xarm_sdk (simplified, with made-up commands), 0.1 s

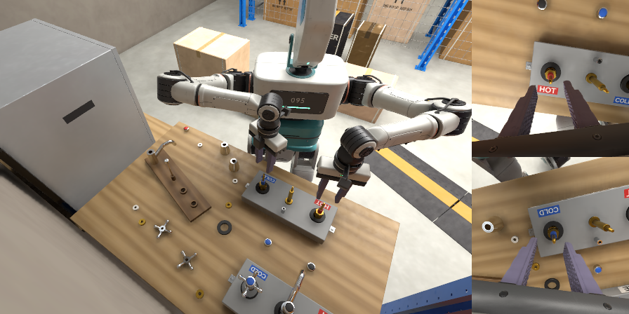R 339 -100 188, 0 0 -100, 72 69 0, 46. L 446 112 186, 0 0 -100, -14 -99 0, 46. Base. Camera 863 -117 870, -62 -10 -78, -13 99 -3
right.set_servo_cartesian([339.1, -99.7, 187.6, 180.0, -0.1, 133.8])
right.set_gripper_position(306)
left.set_servo_cartesian([446.4, 111.5, 185.6, -179.9, -0.2, -8.0])
left.set_gripper_position(306)
base.move(0.0, 0.0, 0.0)

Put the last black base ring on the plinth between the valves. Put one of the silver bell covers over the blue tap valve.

right.set_servo_cartesian([339.2, -99.7, 187.5, 180.0, -0.1, 133.8])
left.set_servo_cartesian([446.4, 111.5, 194.6, -179.9, -0.1, -8.0])
